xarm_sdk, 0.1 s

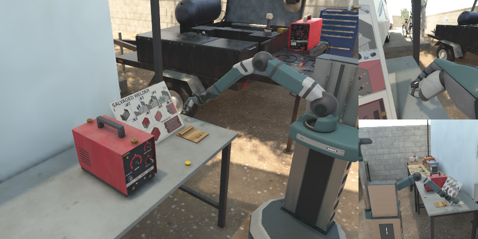R 226 -743 68, 55 -32 -77, -51 -86 0, 7, tips 16 30 124, 15 61 125, 6 44 64. Base. Camera 1303 403 816, -60 -66 -46, -73 68 -2
arm.set_servo_cartesian([226.0, -743.0, 67.7, 179.8, -39.7, -30.2])
arm.set_gripper_position(64)
arm.move_thumb(15.6, 30.4, 124.0)
arm.move_index(15.5, 61.4, 124.9)
arm.move_middle(6.3, 43.9, 64.1)
base.move(0.0, 0.0, 0.0)

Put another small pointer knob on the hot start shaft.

arm.set_servo_cartesian([229.4, -733.3, 69.9, 179.0, -39.3, -28.7])
arm.set_gripper_position(0)
arm.move_thumb(16.6, 44.4, 119.2)
arm.move_index(17.5, 48.2, 120.3)
arm.move_middle(6.3, 44.9, 62.4)
